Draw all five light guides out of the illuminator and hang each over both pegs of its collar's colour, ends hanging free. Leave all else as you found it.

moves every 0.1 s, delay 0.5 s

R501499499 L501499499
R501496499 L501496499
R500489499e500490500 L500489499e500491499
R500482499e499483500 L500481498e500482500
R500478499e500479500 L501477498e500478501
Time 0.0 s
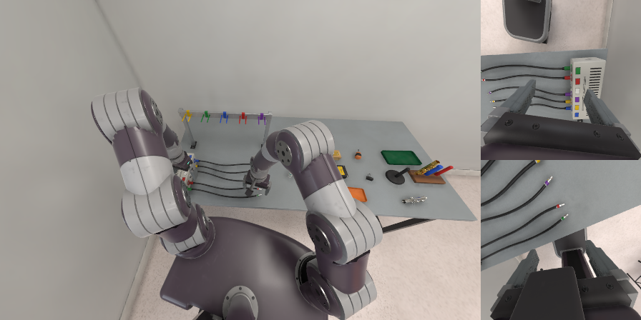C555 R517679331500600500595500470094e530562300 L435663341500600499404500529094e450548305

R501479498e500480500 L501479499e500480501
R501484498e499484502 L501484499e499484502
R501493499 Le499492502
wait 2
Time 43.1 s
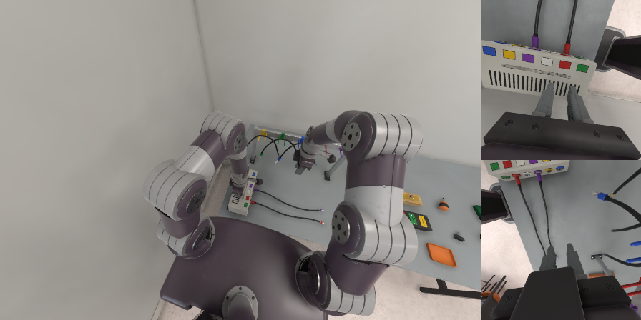C555 R565661344500600501523499597024e559554297 L497695332500600500473500404028e488570317

R490540475500503501500 L520501493
R491540475500503501500 L532503489
R492540475501503500500 L542507487
R493534478501502500500 L539512487
R494525483500502500500 L527516490
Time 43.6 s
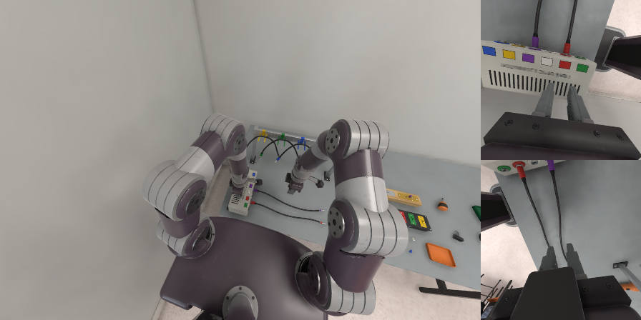C555 R560686331500600500528500596024e558565305 L497696332500600500473500404028e488571316

R495514490 L514513494
R497505496 L505505497
hold
hold
R500501499 L500502499
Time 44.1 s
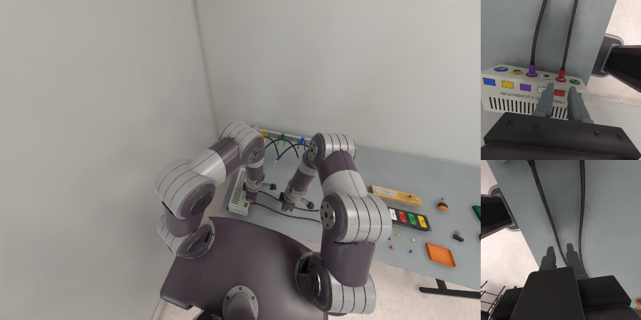C555 R555708319500600500533500594024e555582312 L514700328499600500473500404028e500576312

R501512499501498500500 L500511499
R501523499500496500500 L500520499
R501526500500496500500 L500524499
R500523500501497500500 L501522499
R500518499 L500519499
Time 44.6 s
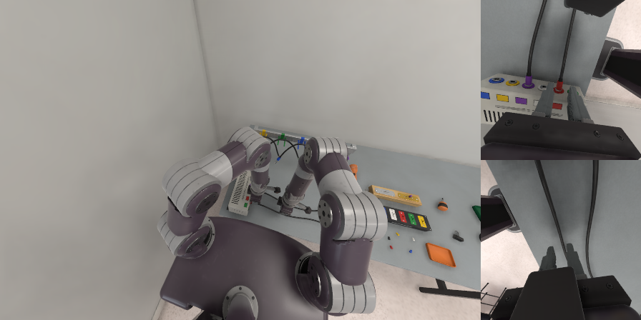C555 R554712316500600499535501594024e554585313 L518703326500600500473500404028e504579312

R500513499 L499516499
R499507499 L499509499
R499502499500500500500
hold
hold
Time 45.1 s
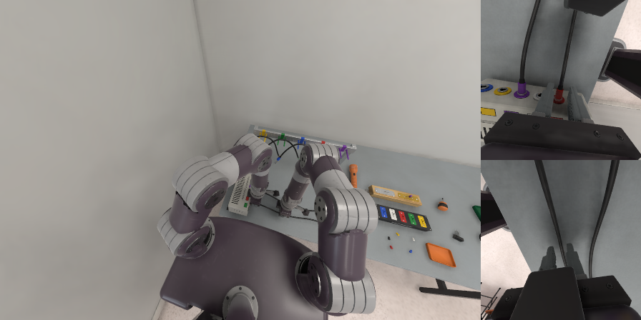C555 R555723316500600500529500596024e555596316 L518713326500600500473499404028e507588314

hold
hold
R500499500 L501499499
hold
R500499500
hold
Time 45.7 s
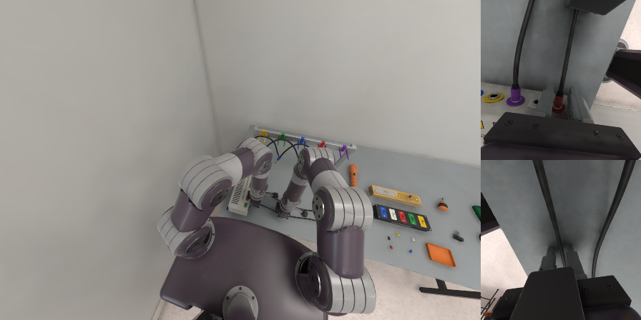C555 R555726316500600500529500596024e555600316 L518718326500600500473500404028e508592316

hold
R499499499500500500476 L499499500500500500472
hold
hold
hold
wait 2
